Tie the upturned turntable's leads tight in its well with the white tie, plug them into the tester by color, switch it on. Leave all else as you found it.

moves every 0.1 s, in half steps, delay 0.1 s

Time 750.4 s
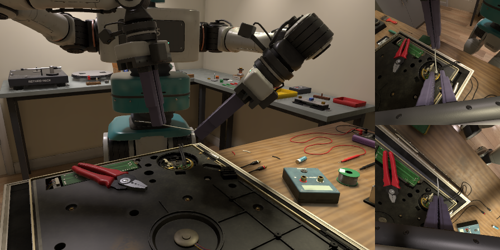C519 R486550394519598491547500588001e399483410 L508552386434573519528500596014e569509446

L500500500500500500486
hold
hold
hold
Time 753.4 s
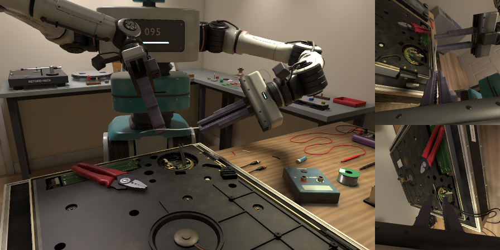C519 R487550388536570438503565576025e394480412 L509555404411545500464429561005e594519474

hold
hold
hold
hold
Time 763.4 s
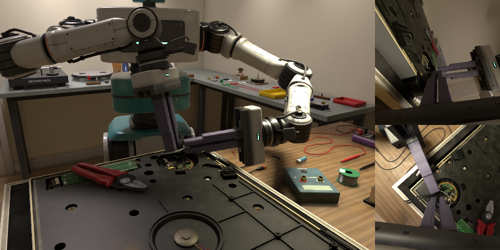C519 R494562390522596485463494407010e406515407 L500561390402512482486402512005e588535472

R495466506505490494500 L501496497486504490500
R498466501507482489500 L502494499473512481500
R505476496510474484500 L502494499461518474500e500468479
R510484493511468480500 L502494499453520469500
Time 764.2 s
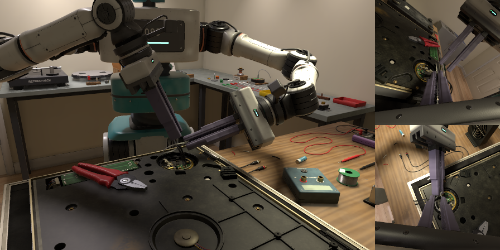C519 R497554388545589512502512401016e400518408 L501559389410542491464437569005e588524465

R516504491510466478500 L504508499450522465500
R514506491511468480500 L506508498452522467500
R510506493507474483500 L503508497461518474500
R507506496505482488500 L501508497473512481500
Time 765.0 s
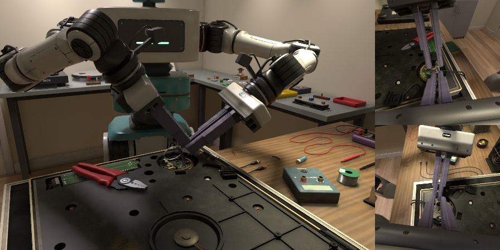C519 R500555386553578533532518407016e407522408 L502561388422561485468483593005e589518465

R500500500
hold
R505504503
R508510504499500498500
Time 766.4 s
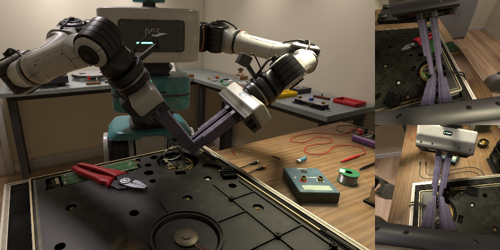C519 R502557387554577533533517407004e407524408 L502561388422561484468482593005e589518465

hold
hold
hold
R501494496499502498500 L498502501503502495500
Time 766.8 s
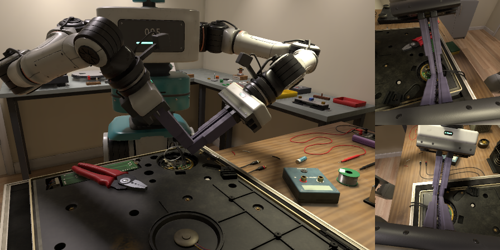C519 R502557387554577533533518407004e407524408 L502561388422561484467482593005e589518465

R502484493501502496500 L498504501505504488500
R501472491502502493500 L496508501506506479500
R498462486501502491500 L498512501508506472500
R490456482503504489500 L498514501513506469500
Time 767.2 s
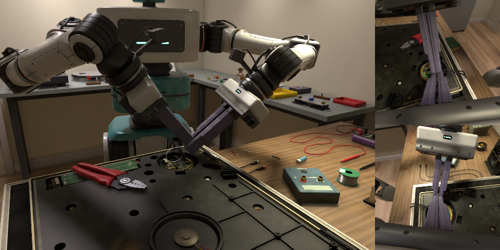C519 R502553386557575534532518407001e407523408 L502562387431571489468483593005e586513460

R485452479502504487500 L498514501515506466500
R478454475502504487500 L499516503513508467500
R473456475502504487500 L499518504511506467500
R469458474501502489500 L501518502511506469500
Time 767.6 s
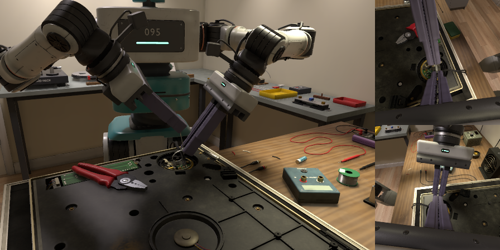C519 R497545382564569535532518407000e403522408 L501563387449586498468483593005e577505451

R465462475501502489500 L503516501511506469500e448468462
R468468478501504489500 L503516501511504474500e456470472
R469474480 L503514501508502479500e464484478
R479478486501502496500 L503510501504502486500e477494486
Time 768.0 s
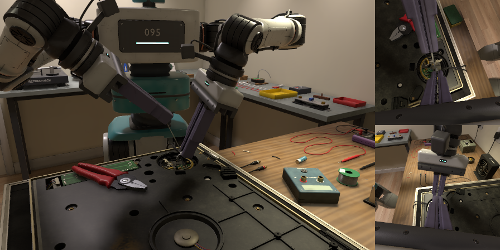C519 R491540379568564535531517407001e398521409 L501564387465594506468483593005e567499444

R486480488 L504510501502502493500e490498495
R489480491499500498500 L507510502
R491476492 L506512505
R491478492 L506514505
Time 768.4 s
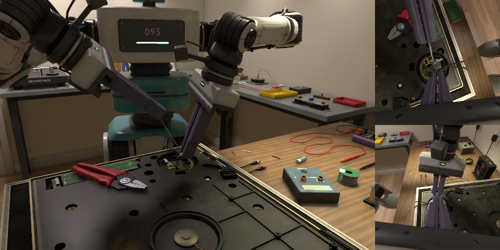C519 R489538377569564535532518407001e398520408 L501565387467594506468483593005e566499444

R493478490 L508514504
L508514506
hold
hold
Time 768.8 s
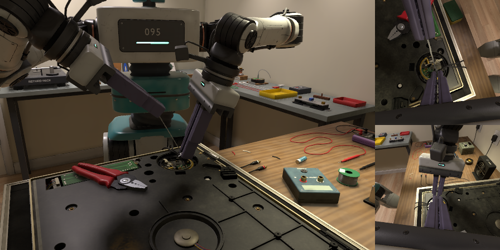C519 R489537377568564536532518407001e398519408 L501565386467594506468483593005e566499444

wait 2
R497492497 L503508503501500497500
R499500498500502500519 L500502500500500500510
R499502498 L498500501500500500509
hold
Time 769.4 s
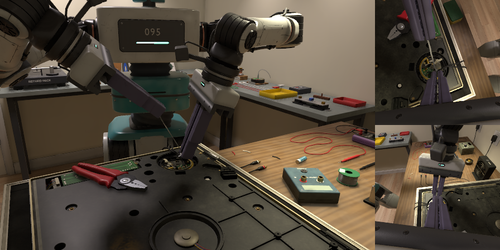C519 R489537377568564535531518407001e398520408 L501565387467594506468483593005e566499444

hold
hold
hold
R499500498 L502498499
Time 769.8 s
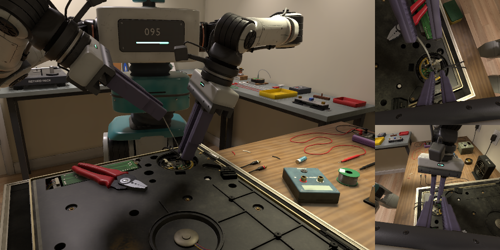C519 R489537377569564535531518407020e398520408 L500565387467594506468483593014e566499444

R492494494 L508486500
R482484491 L515472502500500500516
R464470484 L527460506
R447460477 L538458513501500497500
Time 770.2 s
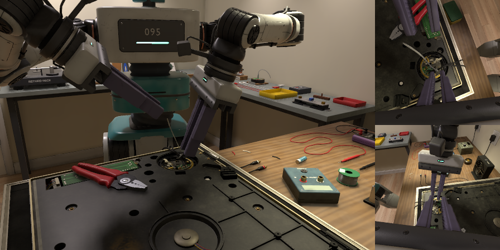C519 R486535375569564535531518407020e397517408 L503560387467594506468483593014e569497446

R436460476 L555472535501496489500
R428466476 L567490555502494480500
R426470479 L574502565504494478500
R431474479 L576510569503494476500
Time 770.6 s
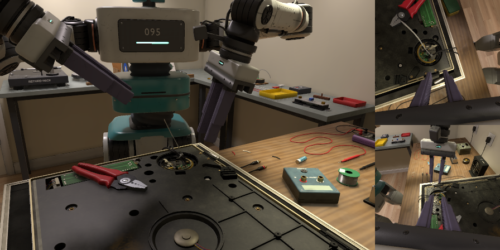C519 R471526370569564535531518407020e392511408 L516555396476597505464486592030e578492454

R449482484 L577516573503494476500e545482551
R470490490 L576518571503494476500
R486496496 L574526569504494478500
L569536569504494480500
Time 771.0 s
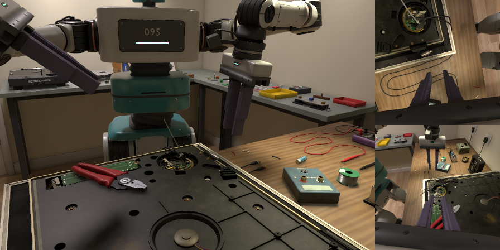C519 R461523367569564535531518407020e390509409 L533559411494600505457493590030e588490465

L562546567505496482500
L557554562504496484500
L554562559502496487500
L549566558503498489500
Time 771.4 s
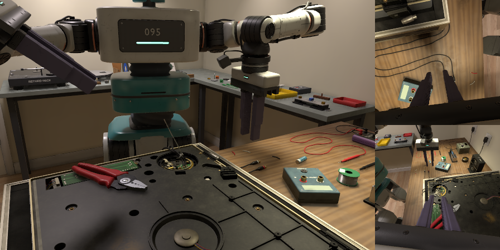C519 R461523367569564535531518407020e390509409 L547570425506600507453497588030e596494476

L546566555503498489500e523520541
L543560550501496491500e518516536
L533544538502498493500
L520528525501500496500
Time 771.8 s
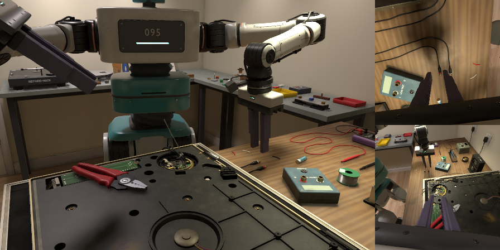C519 R461523367569564535531518407020e390508409 L557584437513599508451499587030e600498483

R500500500 L510514512
hold
hold
R500500500
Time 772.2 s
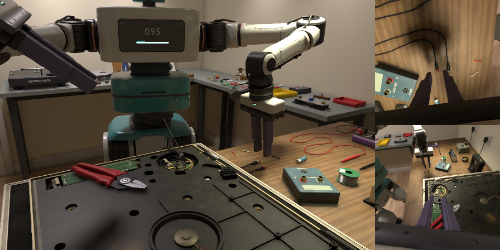C519 R461523367569564535531518407020e390508409 L559586439514599508451500587030e600499485

L500502500499500498490
L500514500
L500530500502498499500
L499542498
L499546498
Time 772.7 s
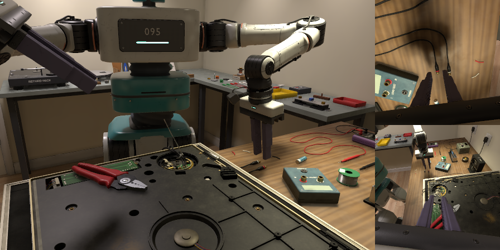C519 R461523367569564535531518407020e390508409 L559591439515598509450500587020e599502482

L500536500
L502524499
L500520500
L500516500
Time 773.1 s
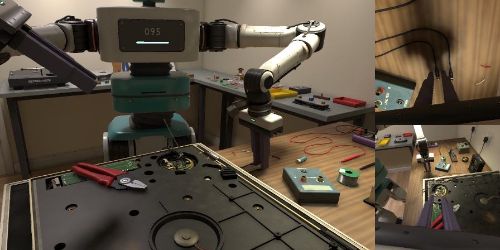C519 R461523367569564535531518407020e390508409 L559598439515598509450500587020e599504481

L500510500
hold
hold
L500500500500500500480
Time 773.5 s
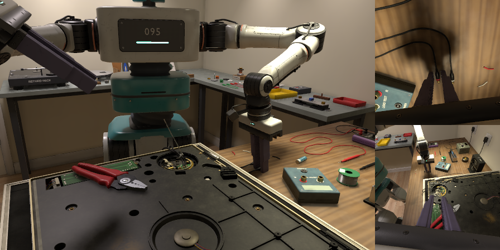C519 R461523367569564535531518407020e390508409 L559600439515598509450500587020e599505481

hold
hold
hold
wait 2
L499486498
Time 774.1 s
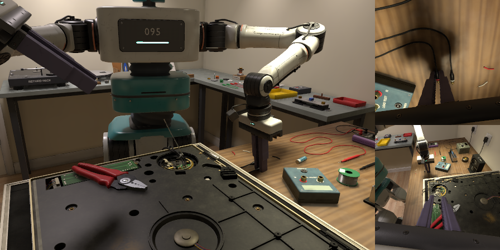C519 R461523367569564535531518407020e390508409 L559600439515598509450500587010e599505481

L501468496498498501500
L507446487492496507500
L514432479482492516500
L516438472467484527500
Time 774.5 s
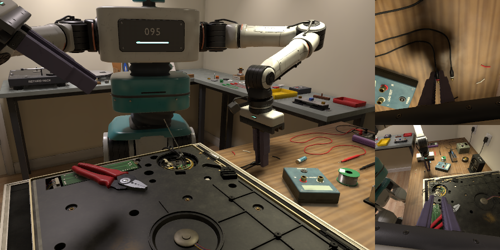C519 R461523367569564535531518407020e390508409 L560591437511599504448502586010e602502489

L517452467455480537500
L519462467450478543500
L519470467450478543500
L517476467448478541500
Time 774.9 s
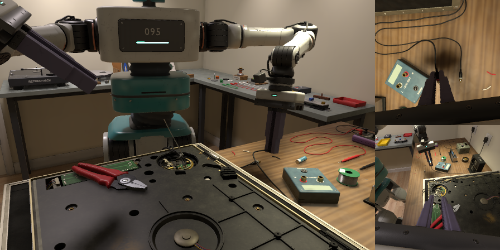C519 R461523367569564535531518407020e390508409 L564581430484594471434512574010e604506520

L517480467448478541500e473520609
L517484467450478543500e475518583
L519486467452478540500e478520557
L518492476465482528500e484524536
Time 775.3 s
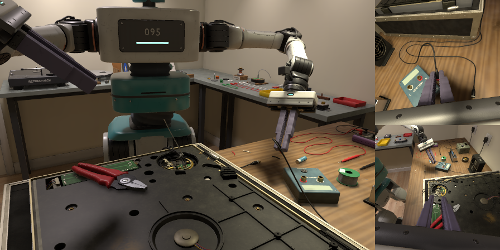C519 R461523367569564535531518407020e390509409 L567577423465568435418512556010e599510539

L512496486479490515500
L505498490486496510500
L503500491488496510500
L506498492490494507500
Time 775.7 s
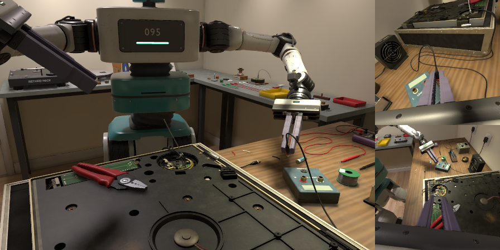C519 R461523367569564535531518407020e390509409 L570576419463551422413510548010e598515542

L506498492490494507500
L502498493488496510500e494522502
L500498492486498510500e502504493
L504500492488496510500e509486487
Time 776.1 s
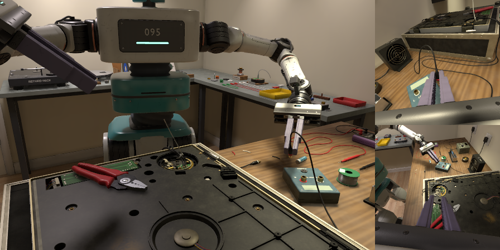C519 R461523367569564535531518407020e390509409 L571575418463542417410507544010e597518542

L506502492490496509500e513476481
L507502489492496507500e515474474
L507504487492496507500e515478468
L505502488492496507500e515480466
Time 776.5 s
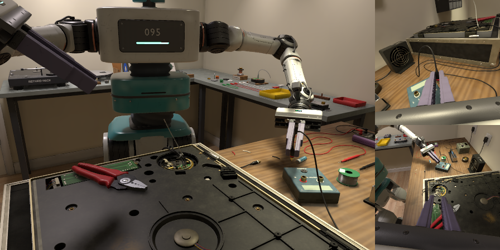C519 R461523367569564535531518407020e390509409 L572576416463534413409504541010e600513537

L511502488492494507500e513482467
L509502489492494507500
L509504489489496505500
L507502489490496507500
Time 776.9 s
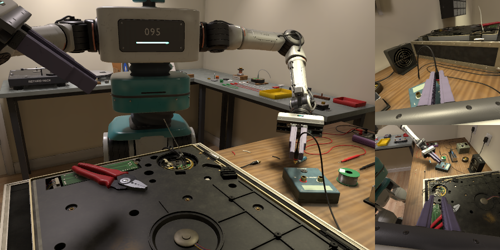C519 R461523367569564535531518407020e390509409 L574577413464526410407502537010e603510529

L507504489492496507500
L509506487494496506500
L512512484495496504500
L511518482e501504464
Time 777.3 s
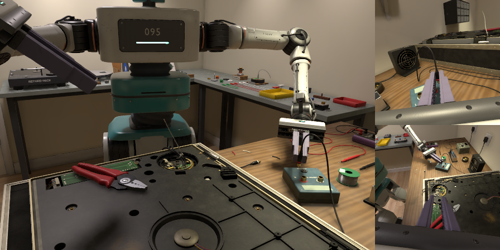C519 R461523367569564535531518407020e390509409 L575578410466519408406500535010e604508519

L507512487
hold
hold
hold
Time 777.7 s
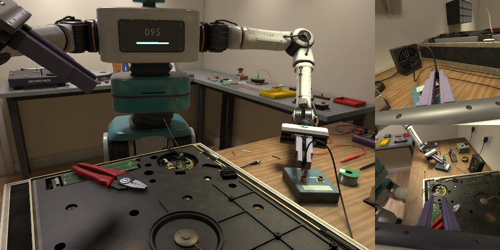C519 R461523367569564535531518407020e390509409 L577580408467518408406500534010e605509517

hold
L504504501
L508510500
L506514500
L502514499e499508490
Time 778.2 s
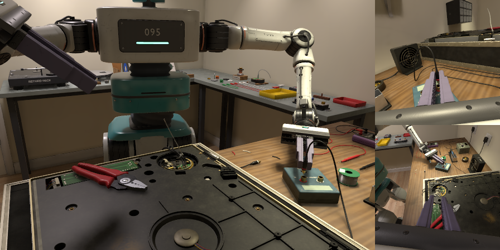C519 R461523367569564535531518407020e390509409 L578582408466518408406500534010e605509515

L500512500e499510496
L500514500e498512501
L500514500e498514501
L501516502e499514496
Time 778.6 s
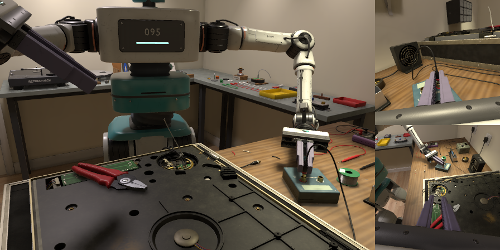C519 R461523367569564535531518407020e390509409 L578584408466517407406500534010e605512515

L500520500e499512496
L500524500e499512496
L500526500e499512496
L500524500e499510496
